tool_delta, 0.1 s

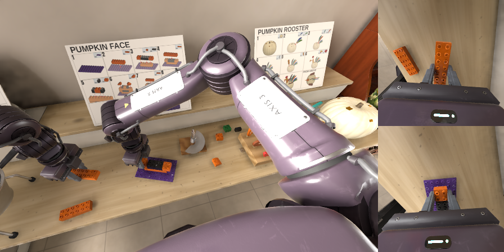R -186 555 279, 1 100 0, 14 0 99, 30. L -404 535 221, 0 100 0, 8 0 100, 31. Base. Camera 606, 0 76 65, 100 0 0

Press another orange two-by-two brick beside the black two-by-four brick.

R496499501500500500470 L500500500500500500470 B500500500
